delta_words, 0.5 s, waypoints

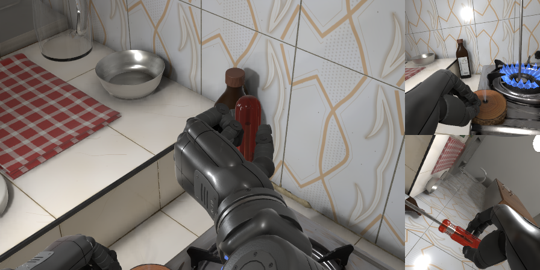R 44 351 464, 43 3 90, -90 2 43, 17, tips 15 30 124, 24 63 125, 6 63 125, -10 43 56, -22 41 51. L -103 595 455, 63 76 14, -26 38 -89, 0, tips 14 -42 123, 22 -51 126, 4 -50 125, -13 -51 122, -28 -53 109. Base. Camera 626, 0 61 79, 100 0 0

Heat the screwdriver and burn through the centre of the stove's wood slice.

R right 0 close 15t501524490i497488495m499487494 L down 4 near 1 tipaway 0t500498499i499503500
